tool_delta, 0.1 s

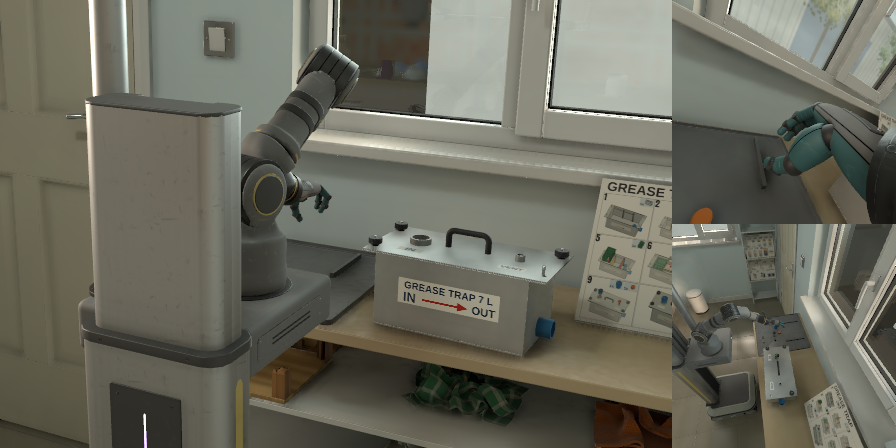R -43 533 1928, 6 83 55, 79 -37 48, 36, tips 13 15 105, 18 63 105, 4 64 105. Base. Camera 692, 1 28 96, 100 -3 0

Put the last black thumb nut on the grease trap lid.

R502459498512488502499t500500500i500500500m500500500 B500500500
